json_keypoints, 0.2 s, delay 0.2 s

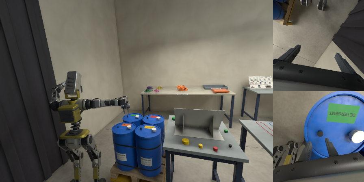R 347 -522 73, 0 -1 -100, 1 -100 1, 42. L 470 168 385, 0 0 -100, 0 100 0, 110. Base. Camera -1235 -767 712, 98 5 -21, 4 -100 -8
{"right": {"points": [347.0, -521.4, 192.8, 346.8, -490.9, 72.7, 347.6, -553.1, 73.0]}, "left": {"points": [469.8, 168.0, 504.9, 470.0, 233.1, 384.9, 470.0, 103.1, 384.8]}, "base": [0.0, 0.0, 0.000]}

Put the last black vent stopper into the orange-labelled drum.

{"right": {"points": [290.2, -482.8, 201.4, 289.5, -452.2, 81.2, 290.4, -514.5, 81.5]}, "left": {"points": [469.4, 168.0, 505.1, 469.6, 233.2, 385.2, 469.6, 103.2, 385.0]}, "base": [0.2, 0.0, 0.000]}
